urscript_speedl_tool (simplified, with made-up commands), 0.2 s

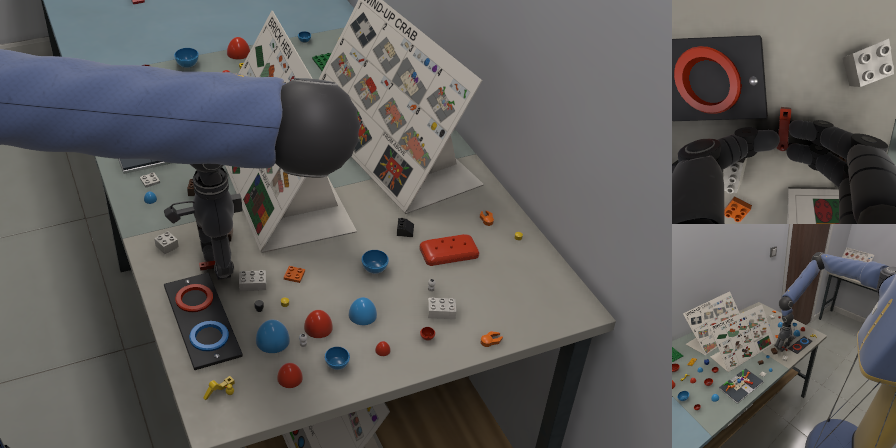R -203 1196 1255, 1 100 0, -27 0 96, 9, tips 0 -17 158, 15 15 160, -15 14 160. Base. Camera 1999, 1 66 75, 100 -1 0

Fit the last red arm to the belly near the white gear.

speedl(in_tool([0.003, 0.001, -0.023, 0.00, 0.00, 0.00]), a=5)
rq_move(255)
set_thumb([0.000, 0.000, 0.000])
set_index([0.000, 0.000, 0.000])
set_middle([0.000, 0.000, 0.000])
set_base([0.000, 0.000, 0.00])
